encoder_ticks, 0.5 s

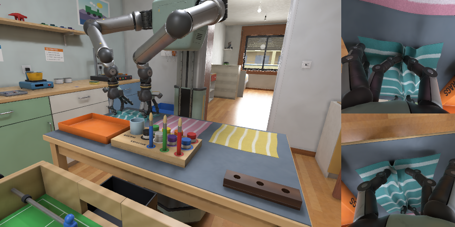R joints 78 34 -119 103 -61 -11 -31, 388 -187 22, -14 -2 -99, -98 -15 14, 31, tips 0 -26 145, 23 103 129, 0 23 147, -23 102 129. L joints 73 5 -117 101 -64 -19 15, 326 -12 18, -5 0 -100, 98 17 -4, 0, tips 0 20 144, 23 -78 145, 0 2 144, -23 -77 145. Torso joints 847. Base. Camera 1027 662 318, -77 -56 -29, -59 80 2
2937,2435,690,3224,1355,1927,1694,31,0,-26,145,23,103,129,0,23,147,-23,102,129,2881,2104,715,3195,1315,1829,2216,0,0,20,144,23,-78,145,0,2,144,-23,-77,145,847,0,0,2048

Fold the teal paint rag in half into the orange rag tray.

2931,2442,686,3241,1355,1917,1701,30,0,-24,145,23,102,130,0,24,147,-23,103,129,2881,2104,715,3196,1314,1829,2216,0,0,7,139,23,-78,145,0,19,133,-23,-78,145,847,0,0,2048
